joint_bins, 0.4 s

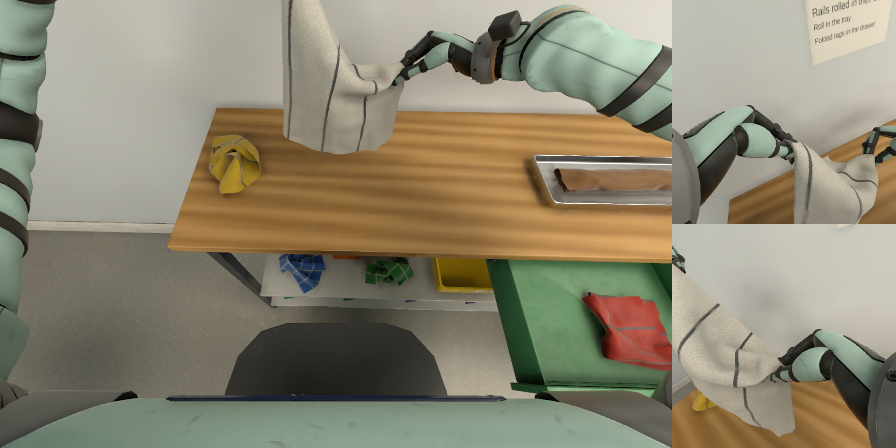R joints 68 70 -54 108 103 -32 65, 539 -101 1093, -8 82 -57, 99 15 7, 0, tips 12 35 106, 18 42 105, 4 42 106. L joints 82 46 -27 104 95 -103 103, 542 60 1234, 11 -54 -84, -99 2 -15, 0, tips 13 -35 106, 20 -43 106, 3 -38 105. Torso joints 249. Base. Head 0 55. Camera 126 0 1356, 47 0 -88, 0 -100 0

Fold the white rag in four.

119 121 126 128 116 143 135 0 128 128 128 128 128 128 128 128 128 128 128 128 128 128 128 128 0 128 128 128 128 128 128 128 128 128 128 128 128 128 128 128
